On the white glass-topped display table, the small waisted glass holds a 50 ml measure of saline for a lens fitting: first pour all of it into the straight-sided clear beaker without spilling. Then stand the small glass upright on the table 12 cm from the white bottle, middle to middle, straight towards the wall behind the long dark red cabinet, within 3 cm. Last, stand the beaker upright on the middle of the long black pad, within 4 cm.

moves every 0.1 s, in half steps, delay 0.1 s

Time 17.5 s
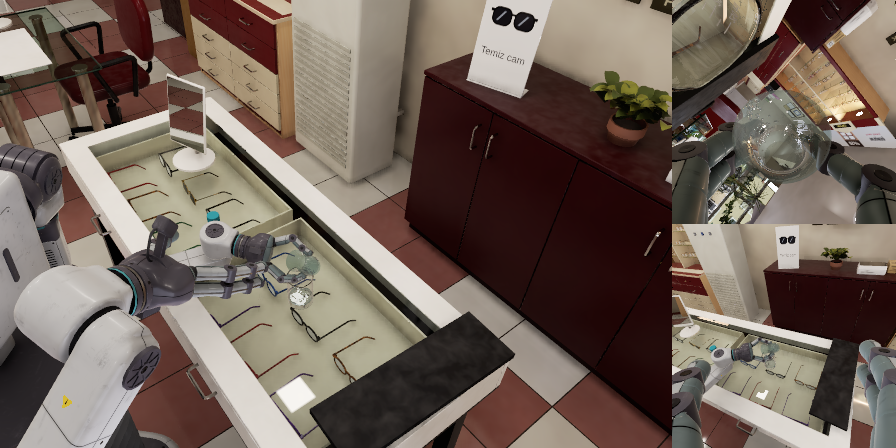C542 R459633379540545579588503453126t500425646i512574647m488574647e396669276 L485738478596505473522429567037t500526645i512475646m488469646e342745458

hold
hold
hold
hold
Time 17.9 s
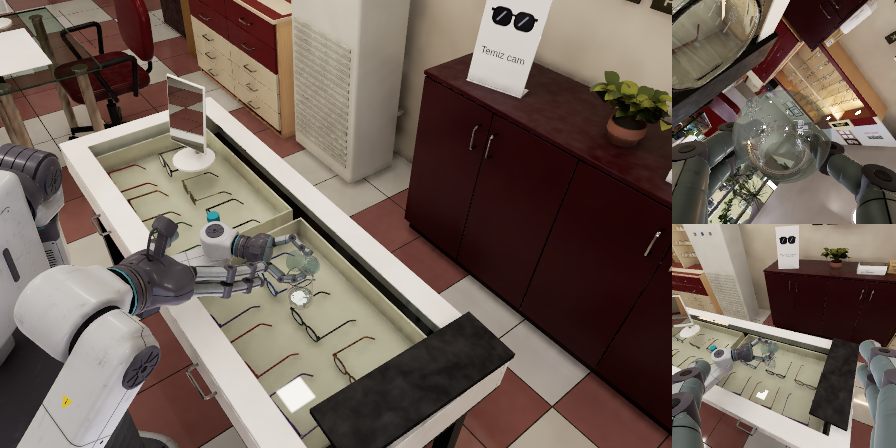C542 R459633380540545579588503453126t500425646i512574647m488574647e396669276 L485738478596504473522429567037t500526645i512475646m488469646e342745458

hold
hold
hold
hold
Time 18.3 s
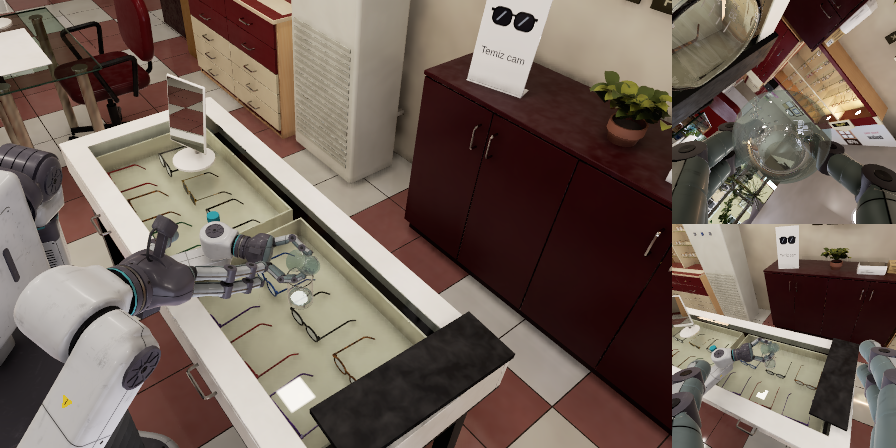C542 R459633380540545579588503453126t500425646i512574647m488574647e396669276 L485738478596504473522429567037t500526645i512475646m488469646e342745458

hold
hold
hold
L497494500505500503500
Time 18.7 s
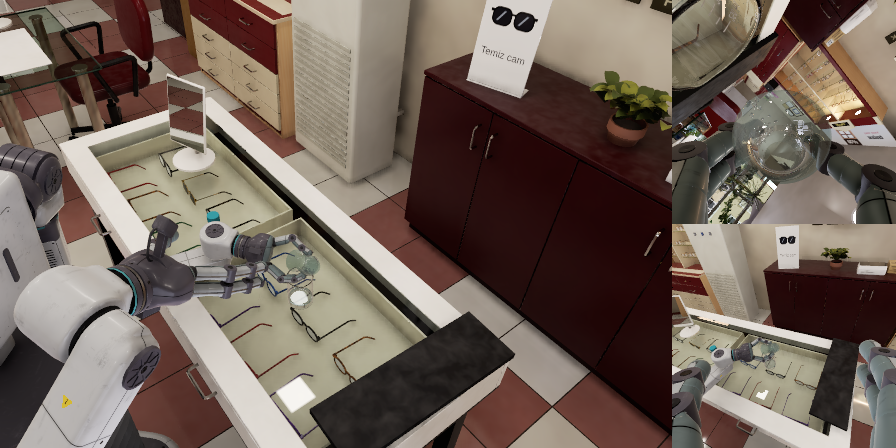C542 R459633380540545579588503453126t500425646i512574647m488574647e396669276 L485738478596504473522429567037t500526645i512475646m488469646e342745458

L497490500510500507500
L498484503515502513500
L498482503522504518500
L497482508528504519500
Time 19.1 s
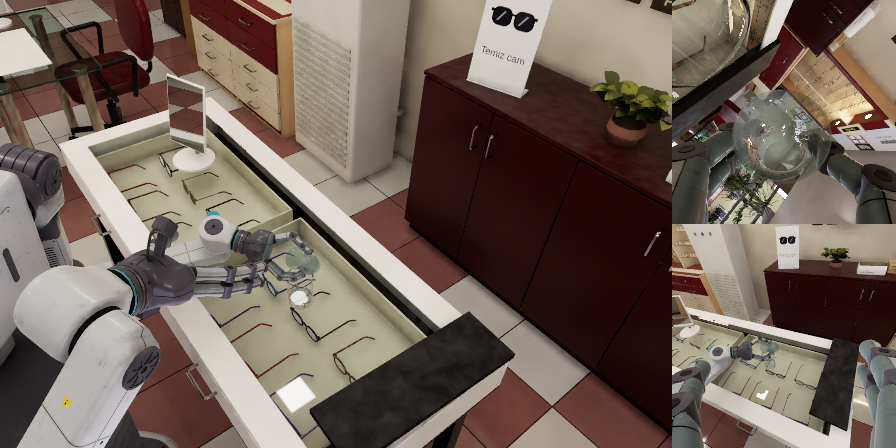C542 R459633379540545579588503453126t500425646i512574647m488574647e396669276 L485737478595513473528425560037t500526645i512475646m488469646e341745462

L496486512530506521500
L495488518531508522500
L493490520531508522500e524492556
L492494521532510520500e524490556
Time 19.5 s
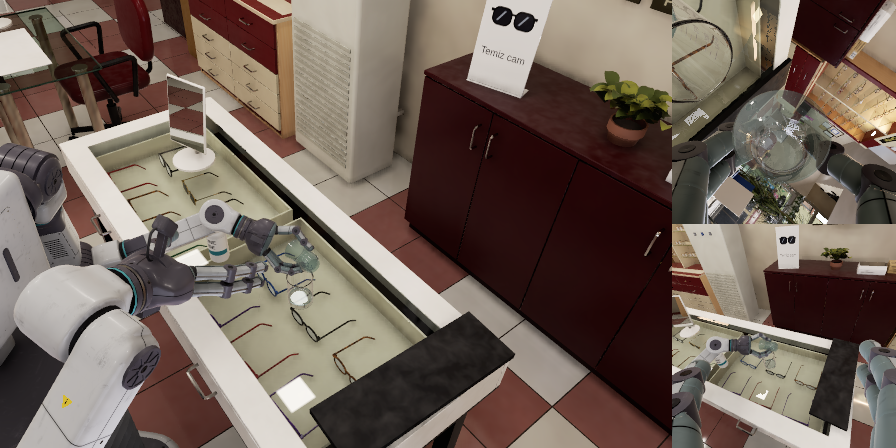C542 R459633380540545579588503453126t500425646i512574647m488574647e396669276 L484735481591534474542419541037t500526645i512475646m488469646e343744476

L493496524531512519500e524484560
L491498528532516517500e522480566
L488502528532518517500e521478564
L487504530530518516500e518476561
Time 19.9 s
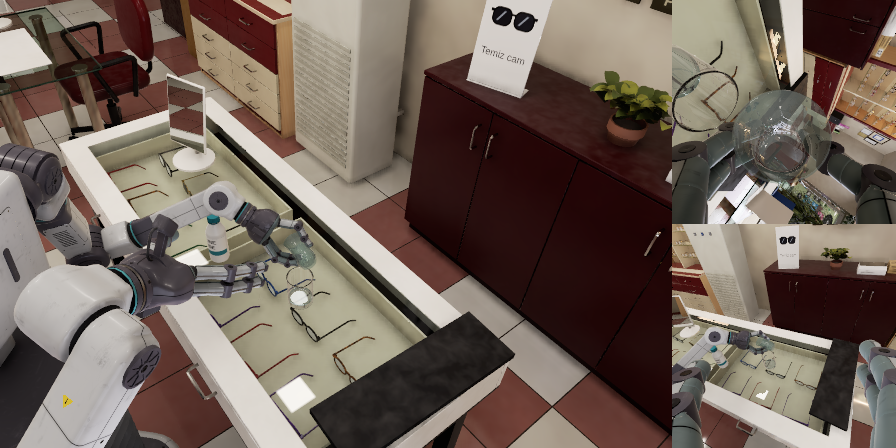C542 R459633380540545579588503453126t500425646i512574647m488574647e396669276 L482736487582551476556419518037t500526645i512475646m488469646e347741488

L488504531530518513500
L488508531530520513500
L485510531531522512500
L484508533530524509500
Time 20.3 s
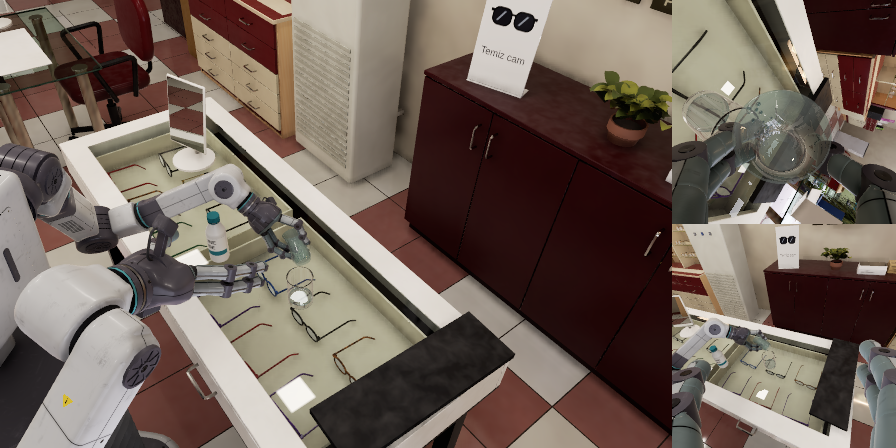C542 R459633380540545579588503453126t500425646i512574647m488574647e396669276 L479739494572566478565425488037t500526645i512475646m488469646e349734504

L483510532529526508500
L483512532527526507500
L484510530525526506500
L483510532525528503500
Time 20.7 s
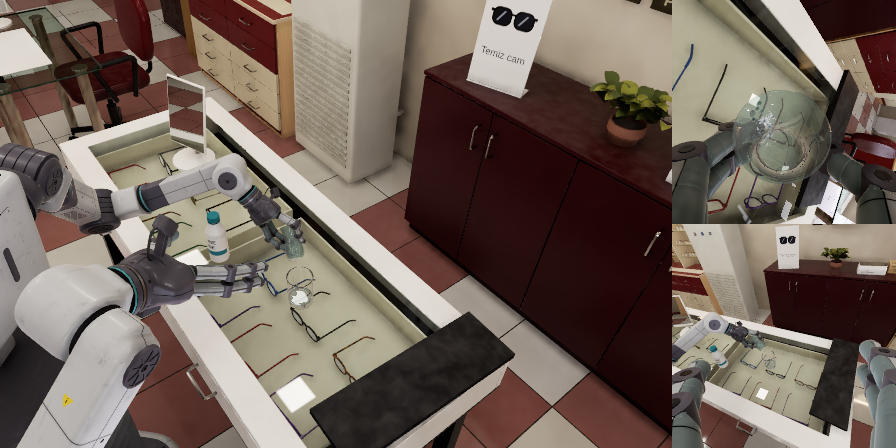C542 R459633380540546579588503453126t500425646i512574647m488574647e396669276 L477742500565573479564432464037t500526645i512475646m488469646e349729511

L483512532526530501500e494478525
L481512531524530500500e492482521
L481512531524530500500e491480520
L479512530524528497500e486482520
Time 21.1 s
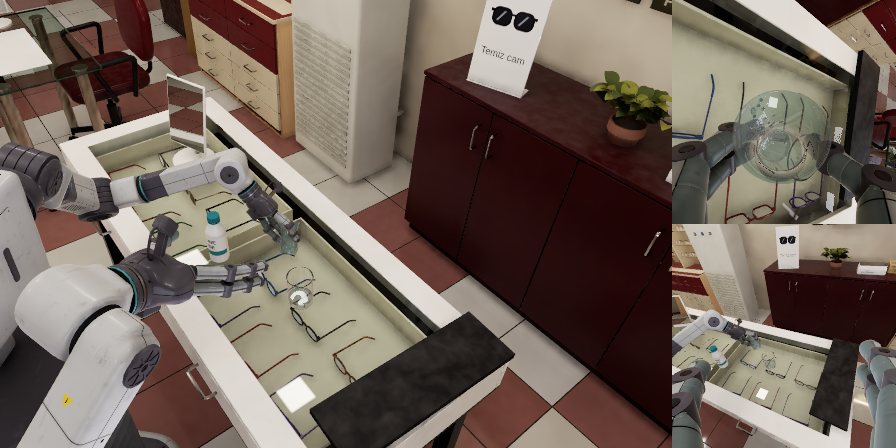C542 R459633380540546579588503453126t500425646i512574647m488574647e396669276 L473745507560577479554442439037t500526645i512475646m488469646e347724517

L479510530522530496500e485482519
L478514531522530496500
L480510532522530493500
L477514530523530492500
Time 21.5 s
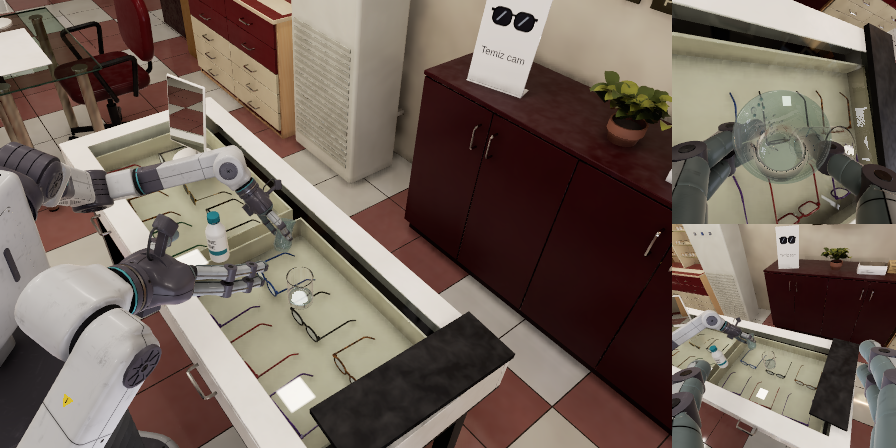C542 R459633380540546579588503453126t500425646i512574647m488574647e396669276 L469748514558579480537453420037t500526645i512475646m488469646e343720521

L477512530521532490500
L475514532521532490500
L473514532520530489500
L472514534519530487500
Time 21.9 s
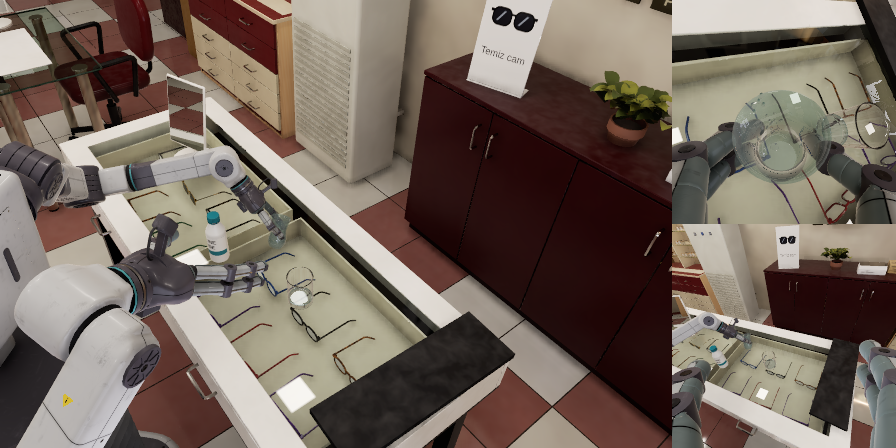C542 R459633380540546579588503453126t500425646i512574647m488574647e396669276 L464753522558578478511466407037t500526645i512475646m488469646e337717522

L472514534519530487500
L469516534520530485500
L466518535520530482500e472510481
L465518536518528481500e473516476
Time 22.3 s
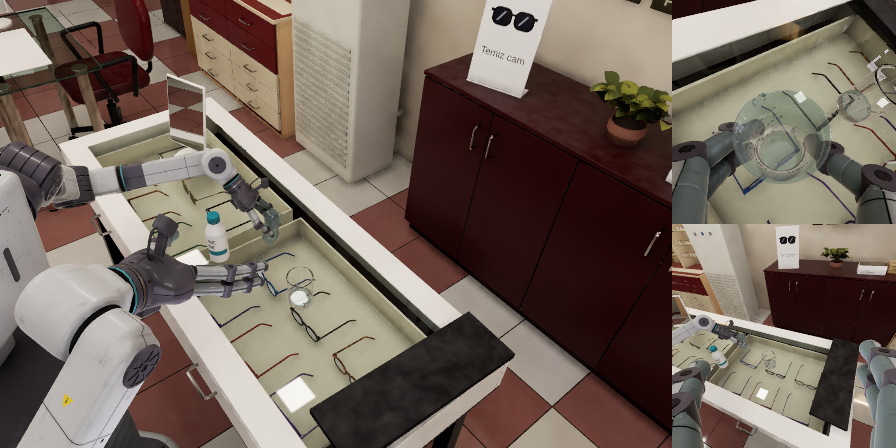C542 R459633380540546579588503453126t500425646i512574647m488574647e396669276 L458756529561575476490478403037t500526645i512475646m488469646e332717521

L462520537518526481500
L458524539518526478500
L454528541518524478500
L455530540511516484500
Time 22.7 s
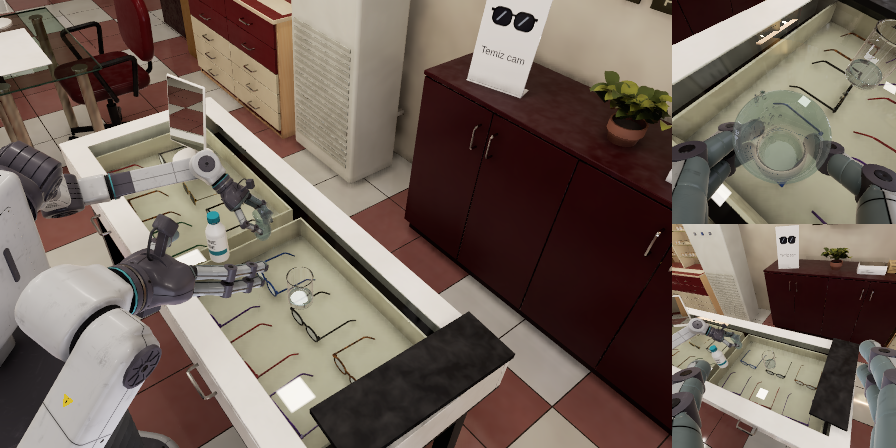C542 R459633380540546579588503453126t500425646i512574647m488574647e396669276 L450761537567569473469493405037t500526645i512475646m488469646e326720516

L456534535507508490500
L470530523
L483524510
L493514503
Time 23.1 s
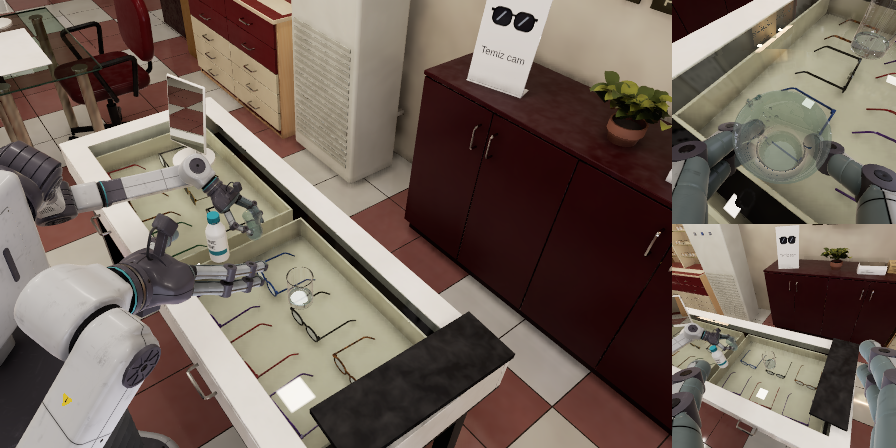C542 R459633380540546579588503453126t500425646i512574647m488574647e396669276 L443769544570566472463500407037t500526645i512475646m488469646e322723511

L497506500
L498500499
hold
hold
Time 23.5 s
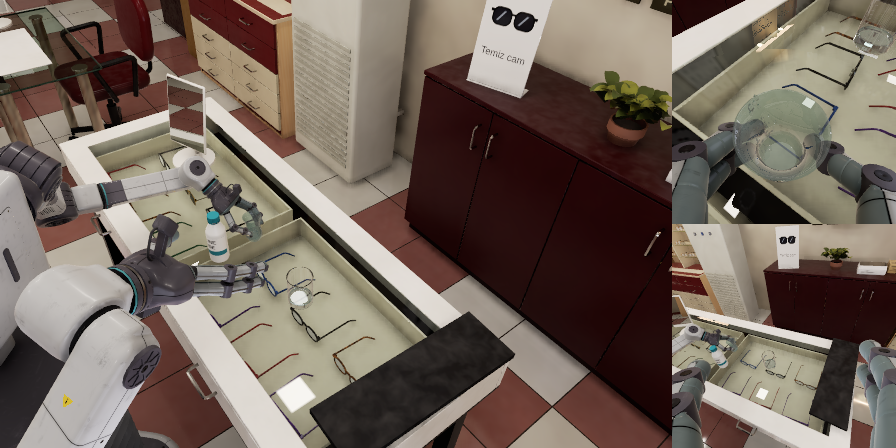C542 R459633380540545579588503453126t500425646i512574647m488574647e396669276 L443770544570566472463500407037t500526645i512475646m488469646e322723511

hold
hold
hold
hold
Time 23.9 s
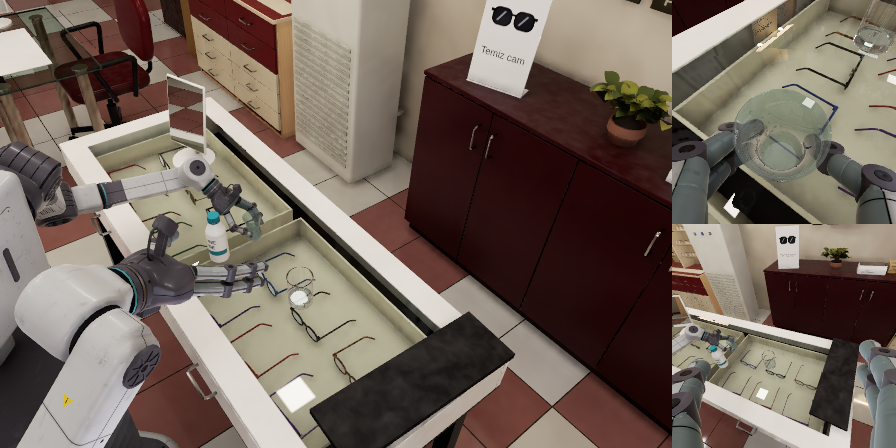C542 R459633380540546579588503453126t500425646i512574647m488574647e396669276 L443770544570566472463500407037t500526645i512475646m488469646e322723511

L496500499500502500500t500491498i500506499m500507499
Lt500501500i500501500m500501500
Li500499500m500499500
Lt500501500i500499500m500498500
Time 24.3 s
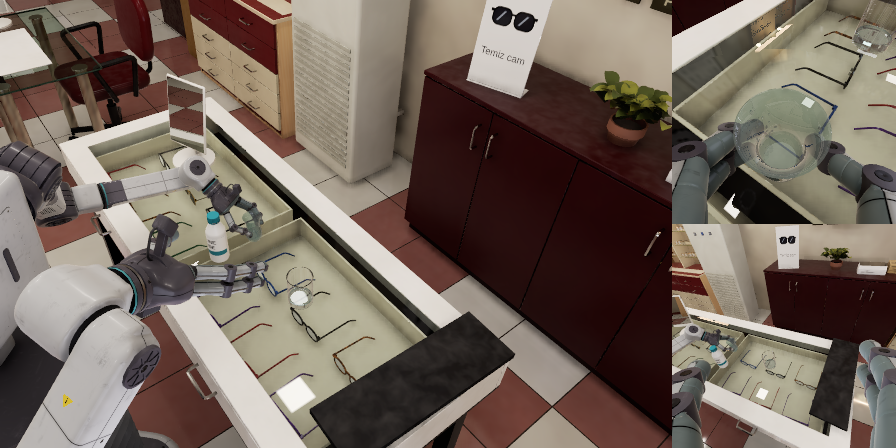C542 R459633380540546579588503453126t500425646i512574647m488574647e396669276 L443770544570566472463500407040t500527645i512474646m488468646e323723511

Lt500501500i500498500m500498500
Lt500502500i500498500m500497500
Lt500508500i500492500m500494500
Lt500508500i500492500m500495500
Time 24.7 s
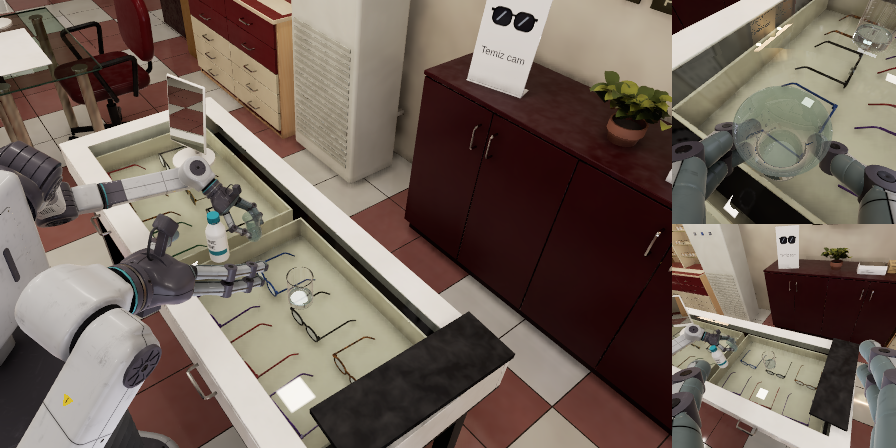C542 R459633380540546579588503453126t500425646i512574647m488574647e396669276 L443771544569566472463500407047t500531645i512471647m488464646e323723511

Lt500506500i500494500m500498500
Lt500502500i500498500m500502500
L498494499t500505500i500494500m500497500
L496492499t500507500i500493500m500495500
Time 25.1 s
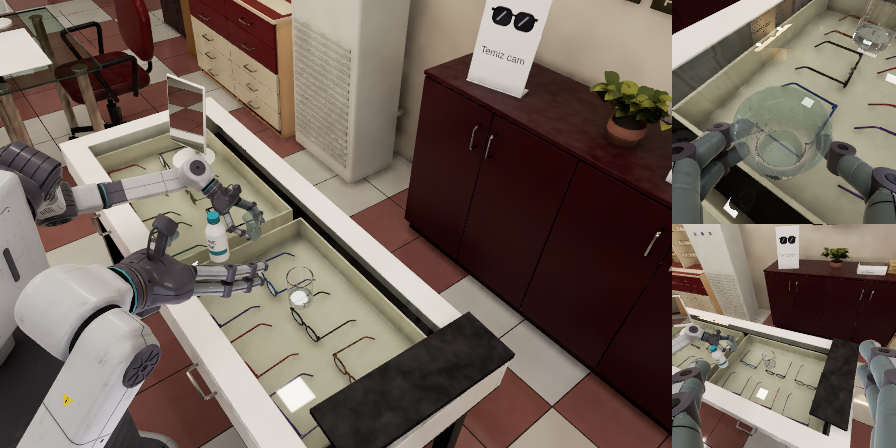C542 R459633380540546579588503453126t500425646i512574647m488574647e396669276 L443771544570566472463500407056t500536645i512465647m488462646e322723511

L489486502m500496500
L481478506
L469462513
L455442520
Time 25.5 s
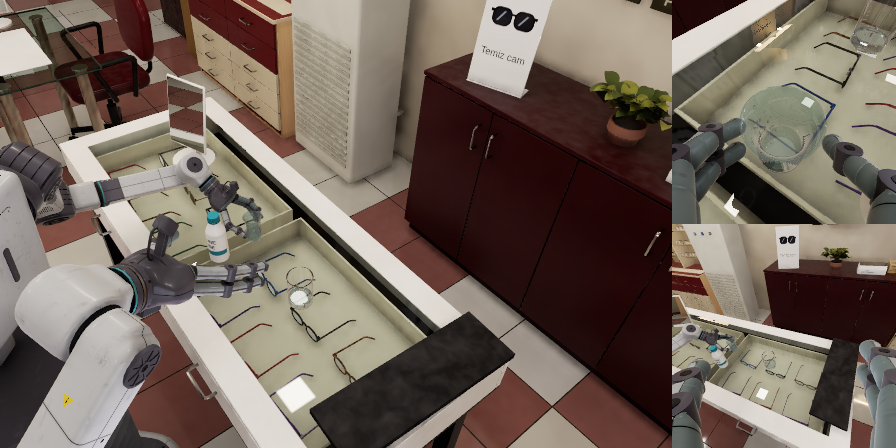C542 R459633380540546579588503453126t500425646i512574647m488574647e396669276 L439766546570566472463500407067t500543645i512459647m488459646e319721511

L452424523500498500500e466478503
L463412518500496497500
L486414502500492497500
L513430482498488496500
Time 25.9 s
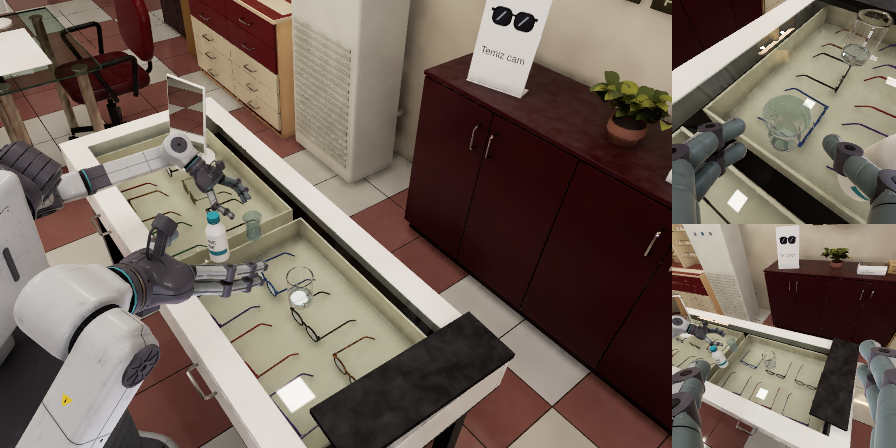C542 R459633380540545579588503453126t500425646i512574647m488574647e396669276 L432750549571565474466500406067t500543645i512459647m488459646e313717512

L537444458499486494500
L551462433499484494500
L558474414499484494500t500505500i500494500m500494500
L554488406499486494500t500511500i500489500m500489500
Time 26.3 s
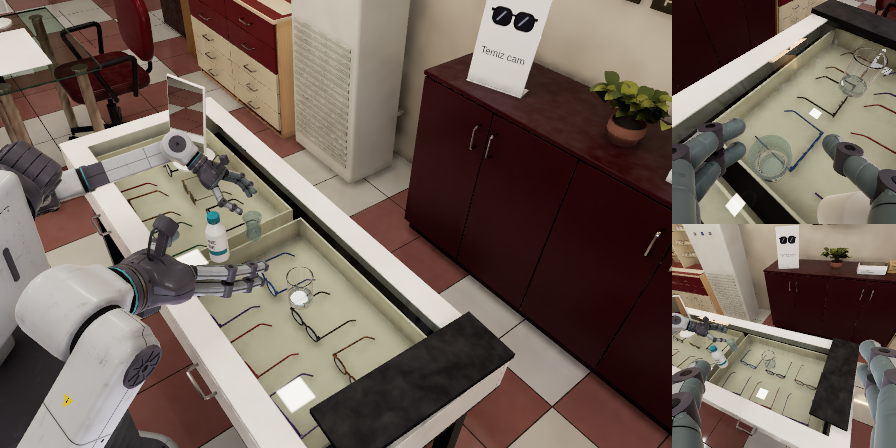C542 R459633380540546579588503453126t500425646i512574647m488574647e396669276 L442742537576563482477500403070t500544645i512457647m488457646e312717511

L548498404499488494500e510520482
L541502399499490494500i500493500m500493500e512524479
L536506396499490494500m500497500e513526478
L531512392500490497500e516528474
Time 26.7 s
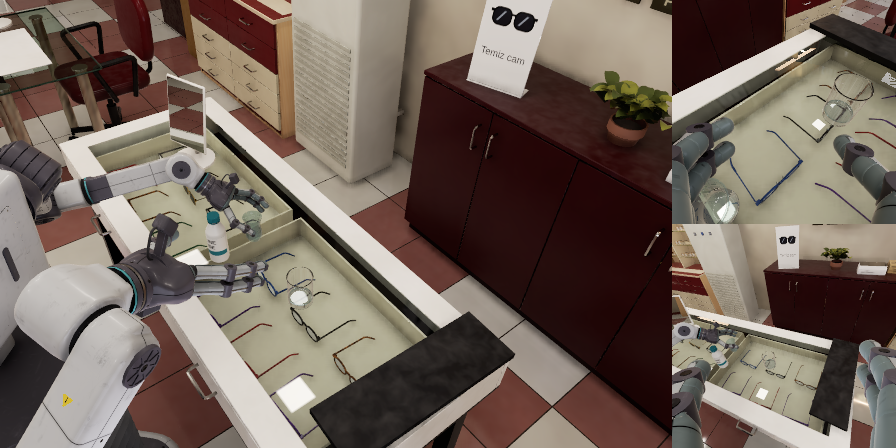C542 R459633380540546579588503453126t500425646i512574647m488574647e396669276 L451742519579560488484500401089t500553645i512448647m488448646e313721508

L527514395500492497500e518532467
L524518395500494497500e520538458
L523524401500494497500
L523524414500494497500
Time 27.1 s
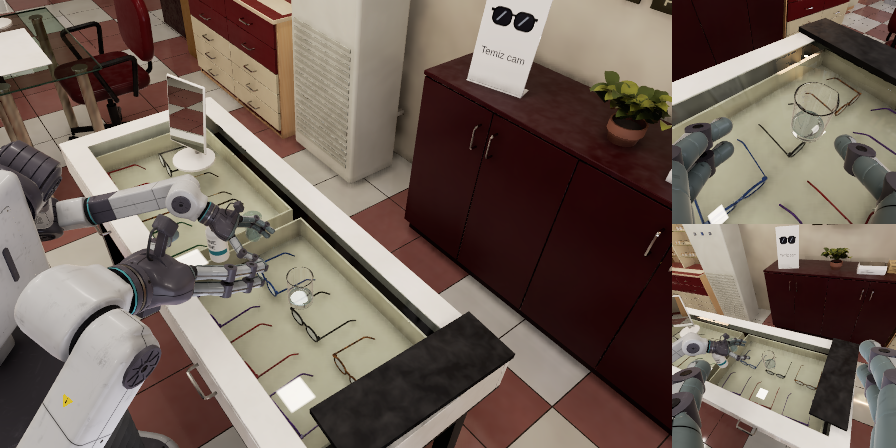C542 R459633380540546579588503453126t500425646i512574647m488574647e396669276 L458747494581558493491500400090t500554645i512447647m488447646e318730498

L522522437
L519520462
L513512482500500500500
L506504495
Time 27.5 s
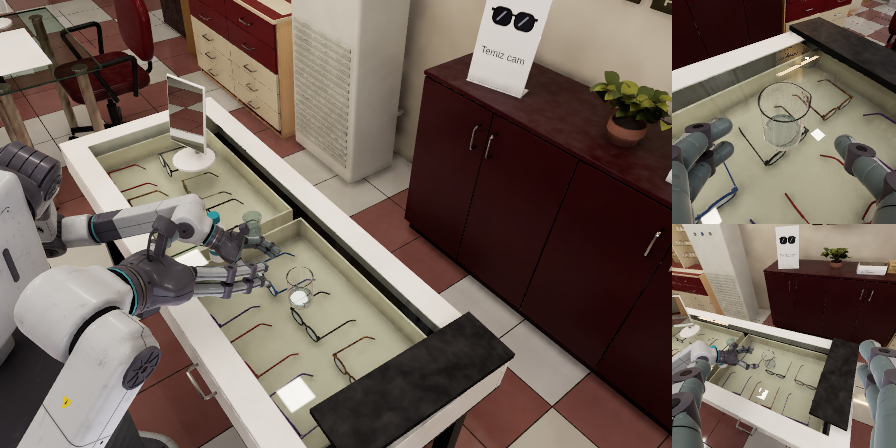C542 R459633380540545579588503453126t500425646i512574647m488574647e396669276 L462751485582558494493500400090t500554645i512447647m488447646e321733493

hold
hold
hold
L504506501
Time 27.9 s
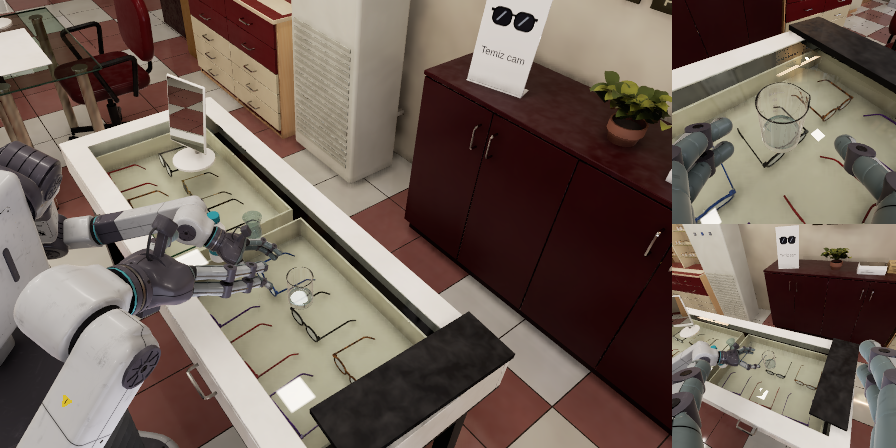C542 R459633380540545579588503453126t500425646i512574647m488574647e396669276 L463752485582557494493500400090t500554645i512447647m488447646e322734493

L514516500500498500500
L531530497
L544540497500498500500t500495500i500502500m500503500e545520485
L554548496i500505500m500505500
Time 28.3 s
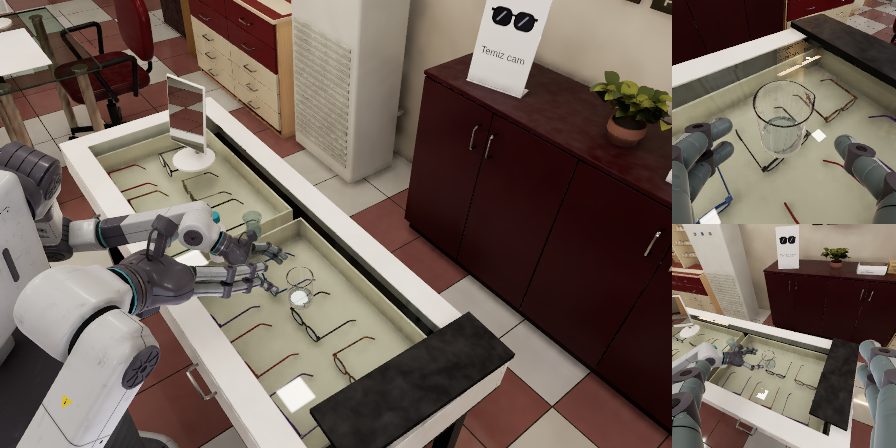C542 R459633380540545579588503453126t500425646i512574647m488574647e396669276 L469758485582558495494500400089t500553645i512447647m488448646e328737491

L554546496m500505500
L544534497t500501500i500501500m500501500
L528520498t500497500i500503500m500504500
L516510499t500501500i500502500m500501500
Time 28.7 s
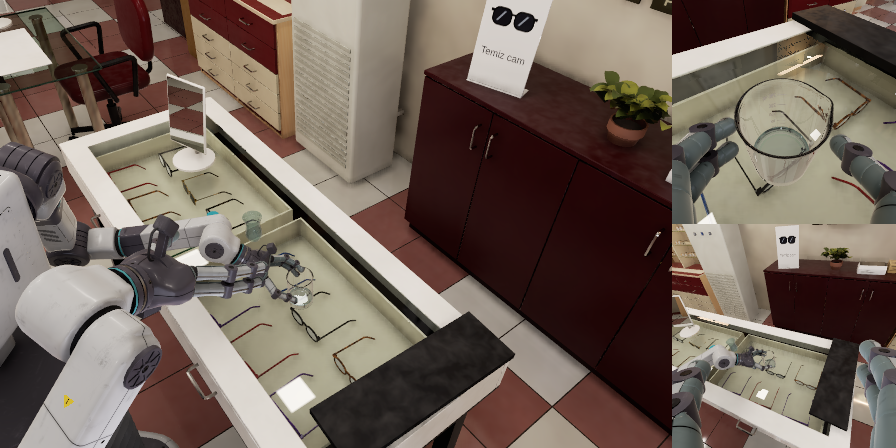C542 R459633380540546579588503453126t500425646i512574647m488574647e396669276 L479767484582558495494500400081t500550645i512451647m488452646e337739490

L506504499t500498500i500503500m500503500
L503498500t500491500i500508500m500508500
L500496500t500499500i500501500m500500501
Li500498500m500498500
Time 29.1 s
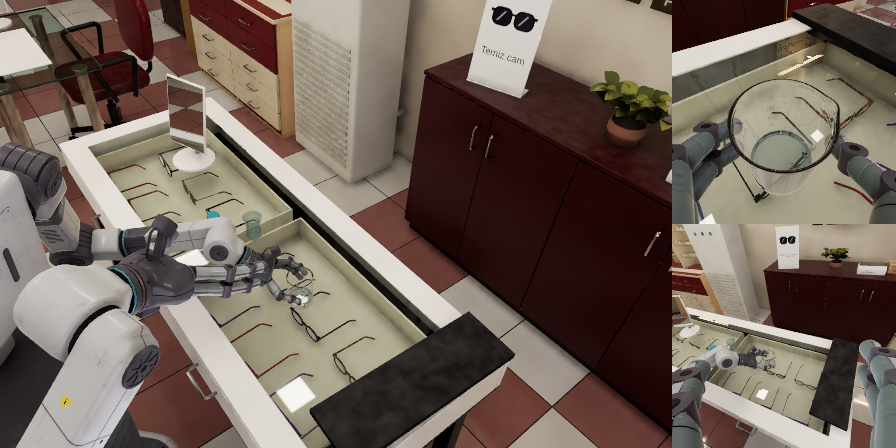C542 R459633380540545579588503453126t500425646i512574647m488574647e396669276 L480767484582558495494500400071t500545645i512456647m488457646e338739490

Lt500499500i500503500m500503500
hold
Lt500496500
Lt500495500i500505500m500505500
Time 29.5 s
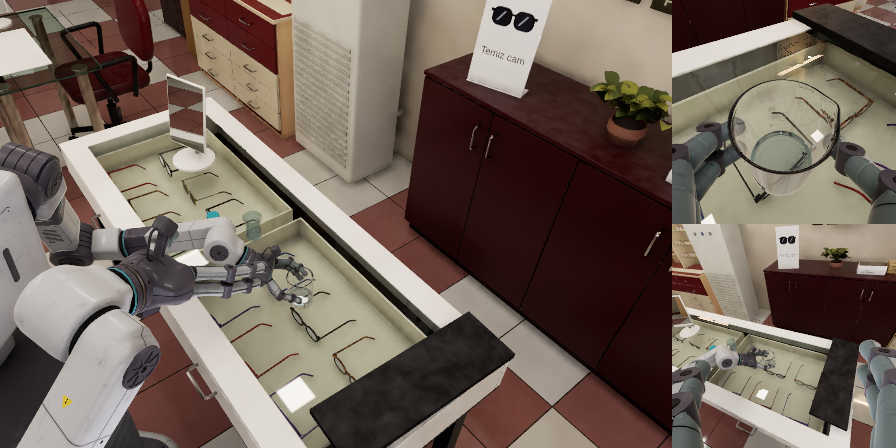C542 R459633380540545579588503453126t500425646i512574647m488574647e396669276 L480767484582558495494500400069t500544645i512458647m488458647e338739490

Lt500495500i500501500m500505500
Lt500497500i500503500m500503500
Lt500490499i500508499m500508499
Lt500483497i500513498m500513498
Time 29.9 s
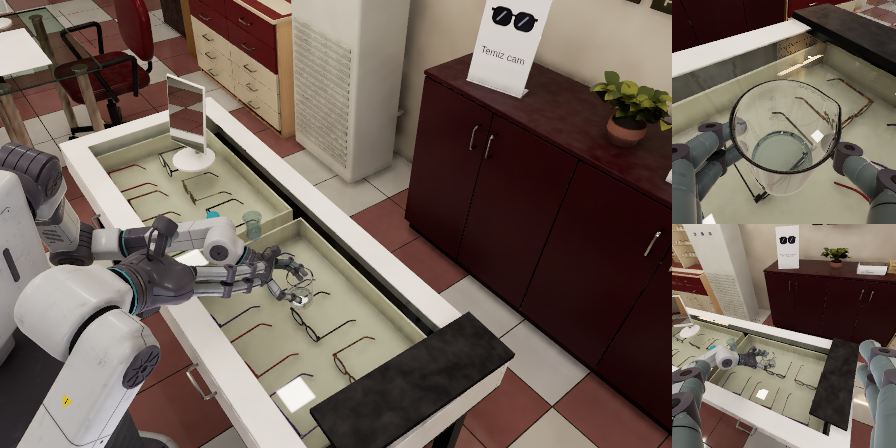C542 R459633380540545579588503453126t500425646i512574647m488574647e396669276 L480767484582558495494500400067t500543646i512459647m488459647e338739490

Lt500482497i500514498m500514498
L498494499t500480497i500515498m500515498
L498488499i500516498
L498476499t500481497
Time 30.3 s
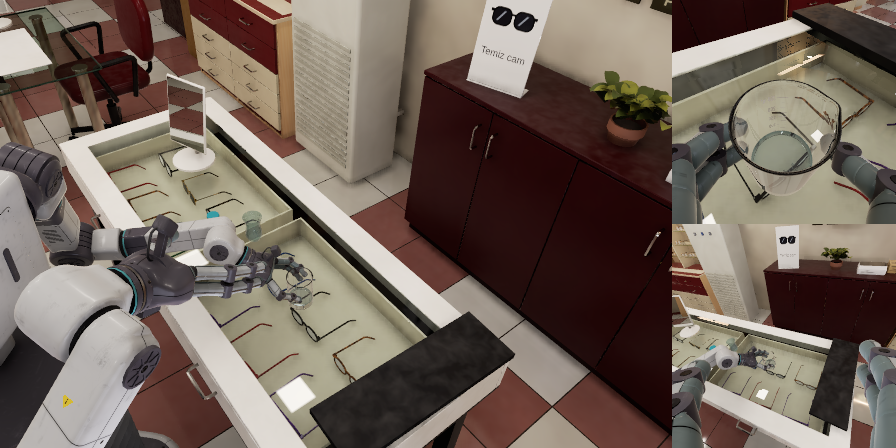C542 R459633380540545579588503453126t500425646i512574647m488574647e396669276 L480767484581558495494500400064t500541645i512460646m488460646e338739490

L497466500m500516498
L497454500e508502496
L498448499e509502497
L498454499
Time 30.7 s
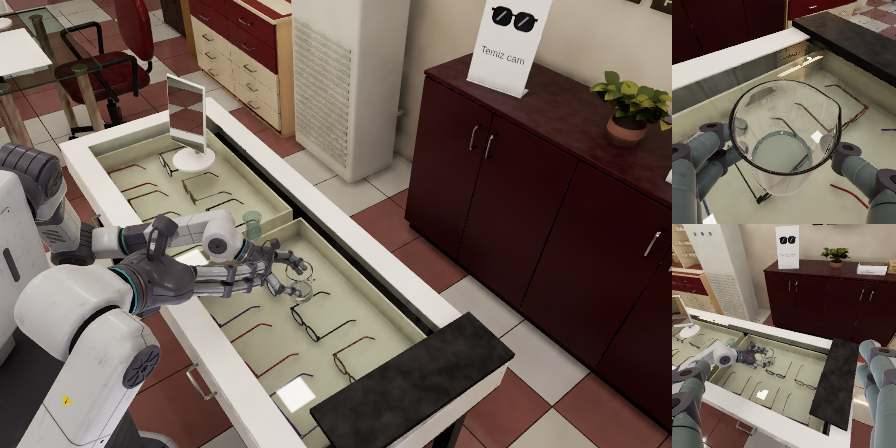C542 R459633380540545579588503453126t500425646i512574647m488574647e396669276 L480759484582558495494500400064t500541645i512460646m488460646e339739490

L497468500
L498482499
hold
hold
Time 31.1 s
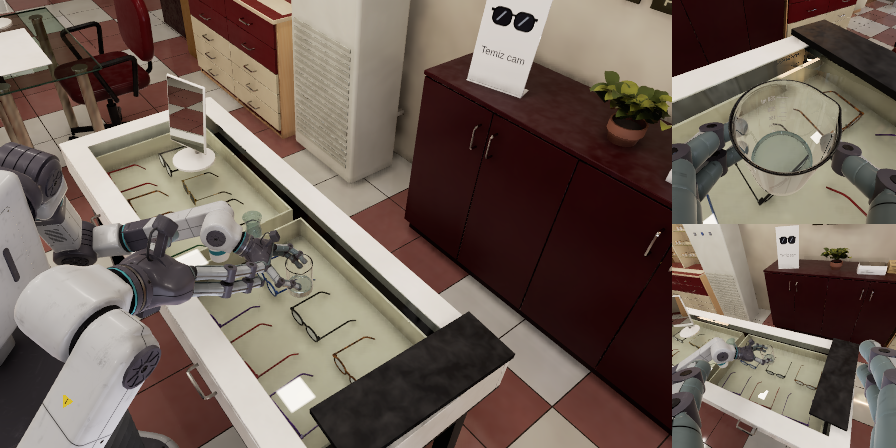C542 R459633380540545579588503453126t500425646i512574647m488574647e396669276 L480755484582558495494500400064t500541645i512460646m488460646e339739491

hold
L505496493
L515494486500504500500
L529496472500508500500
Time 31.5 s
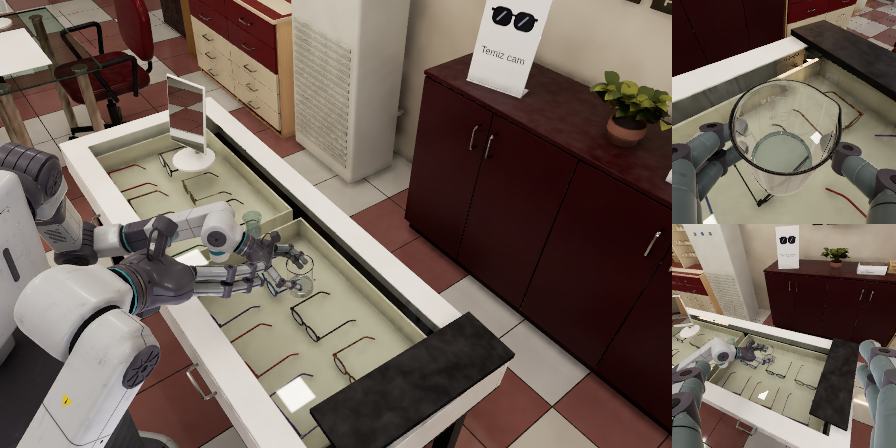C542 R459633380540545579588503453126t500425646i512574647m488574647e396669276 L482755482581558494493500400064t500541645i512460646m488460646e341739491

L544500462500510500500
L559502446500512500500e568508486
L572502436500514500500e580508480
L575502431500514500500e584502478
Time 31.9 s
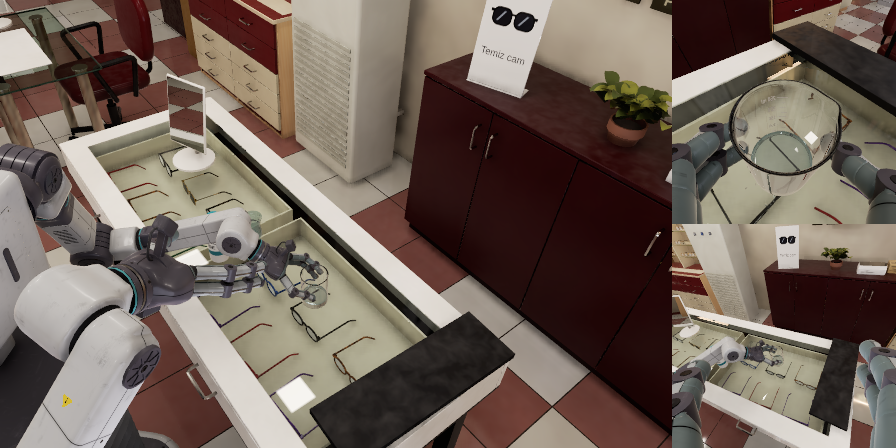C542 R459633380540546579588503453126t500425646i512574647m488574647e396669276 L494756472580558487484500401064t500541645i512460646m488460646e355740489

L574500432501512498500e584496478
L574498432498512499500e584494474
L575496431498512499500e588490469
L577496432500510500500e586484465
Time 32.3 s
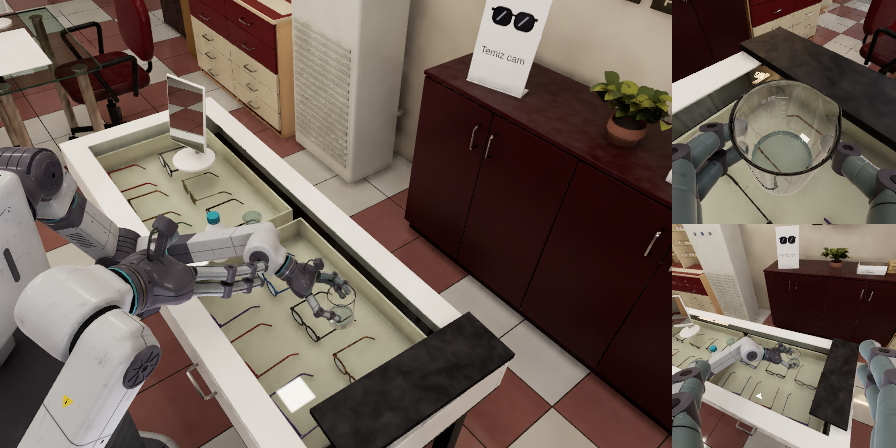C542 R459633380540546579588503453126t500425646i512574647m488574647e396669276 L511757457579558480475500403064t500541645i512460646m488460646e372739484

L577494432500510500500e585478462
L575494431500510500500e585474459
L575496431500510500500e583470458
L576496429501508498500e585462455
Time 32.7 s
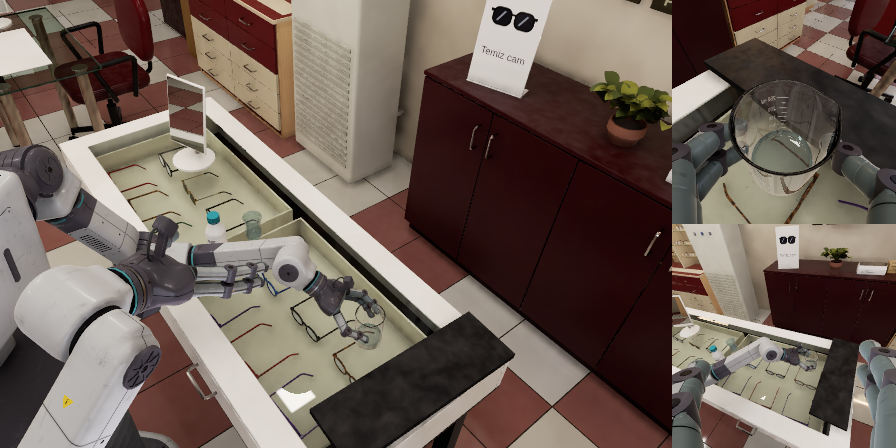C542 R459633380540546579588503453126t500425646i512574647m488574647e396669276 L526757444577558475469500405064t500541645i512460646m488460646e386736478

L575498431500506497500e583454451
L573500434498506499500e580446448
L572506436e581440447
L561512445500502500500e572440453
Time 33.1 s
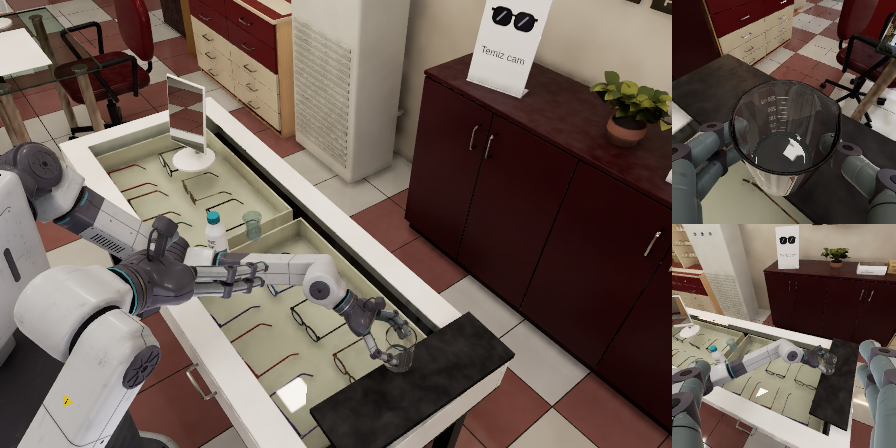C542 R459633380540545579588503453126t500425646i512574647m488574647e396669276 L543758429576558471464500407064t500541645i512460646m488460646e403727468

L541516458e556444468
L523516474e540454481
L510514490e526470491
L500510500e515482493
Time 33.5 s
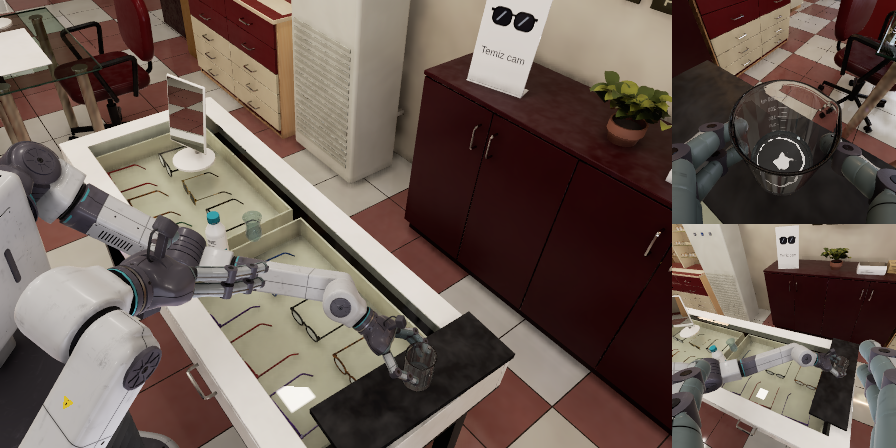C542 R459633379540545579588503453126t500425646i512574647m488574647e396669276 L551762421576558470464500407064t500541645i512460646m488460646e414716461

L499504502e509488494
hold
hold
hold
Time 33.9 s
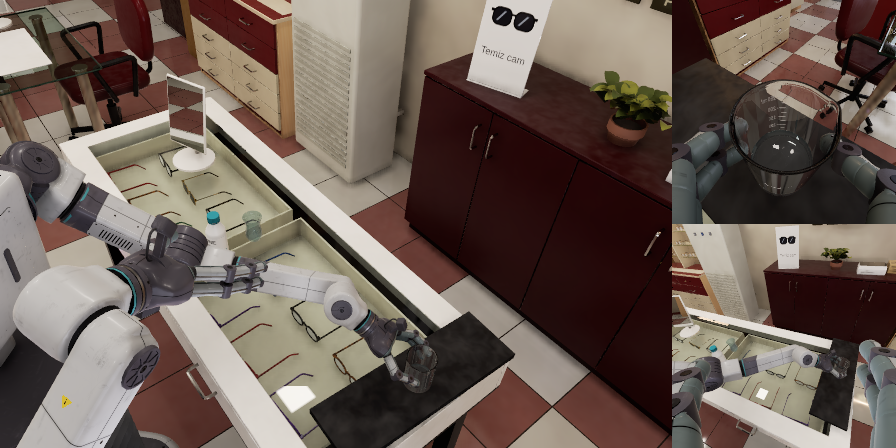C542 R459633379540545579588503453126t500425646i512574647m488574647e396669276 L552763421576557470464500407064t500541645i512460646m488460646e416714461

hold
Lt500490499i500508499m500508499
Lt500501500i500501500m500501500
Li500499500m500499500
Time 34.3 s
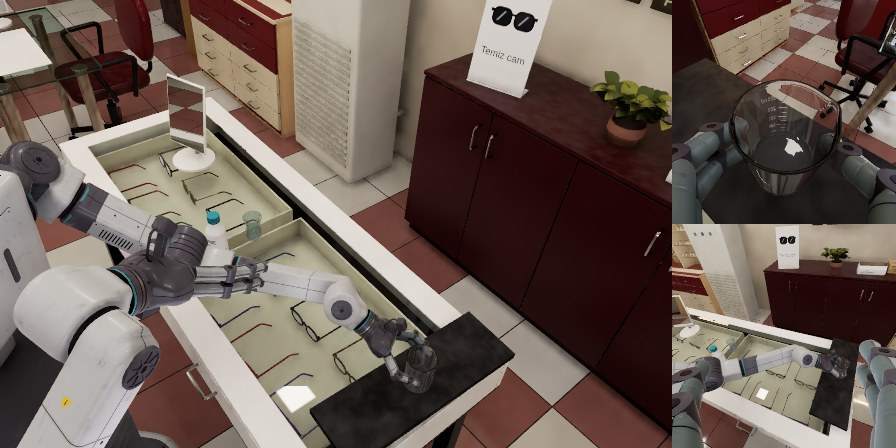C542 R459633379540545579588503453126t500425646i512574647m488574647e396669276 L552763421576557470464500407065t500541645i512460646m488460646e416714461

Lt500501500i500498500m500498500
Lt500501500i500498500m500498500
Lt500502500i500497500m500497500
Lt500506500i500495500m500495500
